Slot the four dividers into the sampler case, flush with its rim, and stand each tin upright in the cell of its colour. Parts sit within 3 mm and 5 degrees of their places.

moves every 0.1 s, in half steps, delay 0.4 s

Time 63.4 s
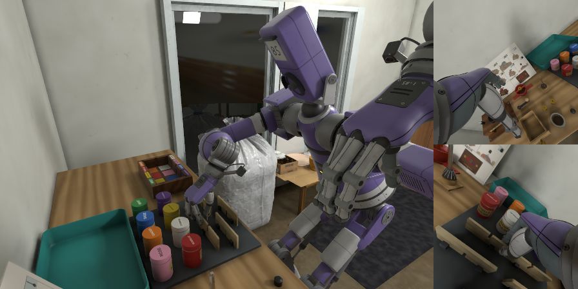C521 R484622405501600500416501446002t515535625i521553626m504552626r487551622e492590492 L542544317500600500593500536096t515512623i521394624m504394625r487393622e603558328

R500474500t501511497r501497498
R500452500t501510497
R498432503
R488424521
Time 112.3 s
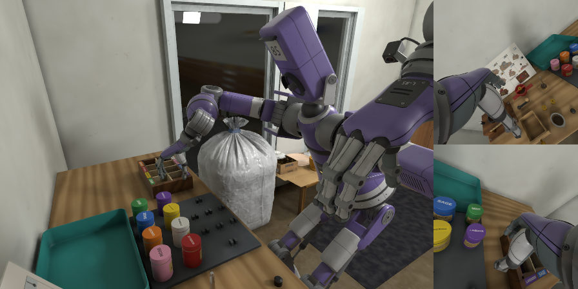C521 R458605442498600500400498505064t515507625i521586626m504586625r488587622e491550516 L542544317500600500593500536096t515512623i521394624m504394625r487393622e603558328

R504500480500486500500
hold
hold
hold
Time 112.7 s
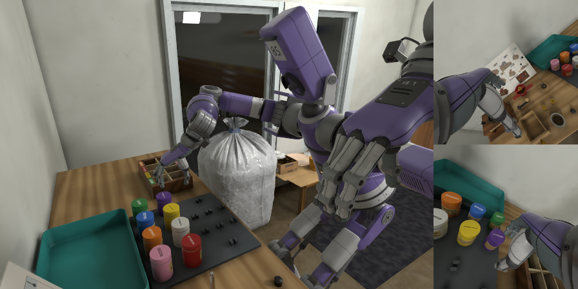C521 R460605432498600500402498480064t515507625i521586626m504586625r488587622e491549512 L542544317500600500593500536096t515512623i521394624m504394625r487393622e603558328

Rt500499500i500501500
Rt500495500i500506500m500504500r500493499
Rt500489500i501513500m501510500r500472489
Rt500484499i502513500m502516500r502455466
Rt500486498i502512498m502516499r503463450
Ri501507498r502482457
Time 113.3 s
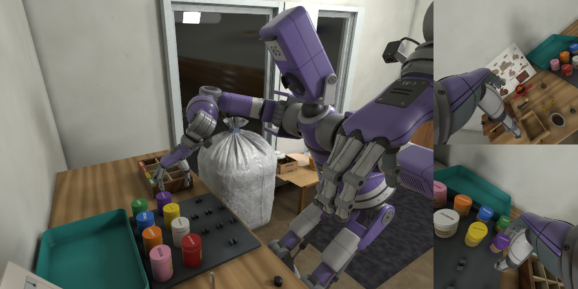C521 R461605429498600500404498474065t515507625i521587626m504586625r488587622e490550512 L542544317500600500593500536096t515512623i521394624m504394625r487393622e603558328

Rm501505500
Rr500500493
hold
hold
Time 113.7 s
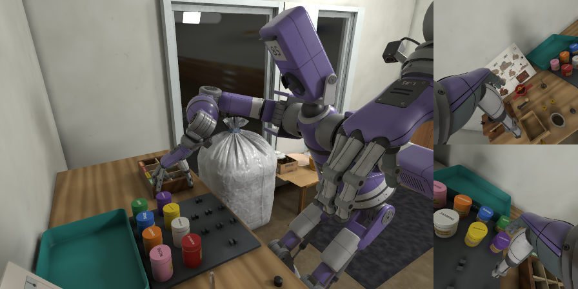C521 R461605429498600500403498474096t515490624i523602625m506604625r490540580e490550512 L542544317500600500593500536096t515512623i521394624m504394625r487393622e603558328

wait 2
R501500494500496500500t500508502i501500500m500497500
R504500484500490500500t500514502i501494500m500492500
R507500472501480498500t500517501i500490500m500488500
R507500458501472498500t500512500i500491499m500488500
R509500450500466500500t500503500i500491500m500488500
